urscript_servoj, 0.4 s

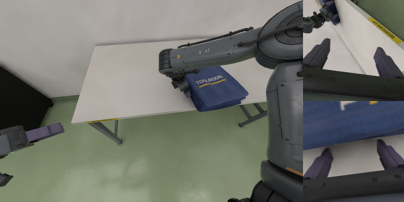R joints 128 22 -147 95 -78 20 60, 512 -368 832, -6 -49 -87, -99 11 0, 94. L joints 32 70 -10 115 -63 34 124, 459 240 955, 23 -88 -42, 39 48 -79, 94. Torso joints 198. Base. Head -23 57. Camera 224 -27 1318, 50 -21 -84, -39 -92 0
servoj([2.2362, 0.3856, -2.5616, 1.6521, -1.3558, 0.3468, 1.0424]) # right
rq_move(0) # right
servoj([0.5644, 1.2278, -0.1733, 2.0094, -1.1056, 0.5990, 2.1653]) # left
rq_move(1) # left
set_torso([0.198])
set_base([0.000, 0.000, 0.0000])
set_head([-0.3989, 0.9992])

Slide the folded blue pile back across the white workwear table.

servoj([2.2328, 0.4310, -2.5605, 1.6501, -1.3801, 0.3023, 1.0073]) # right
servoj([0.5663, 1.2265, -0.1738, 2.0103, -1.1058, 0.5980, 2.1673]) # left
set_base([0.000, 0.000, -0.0001])
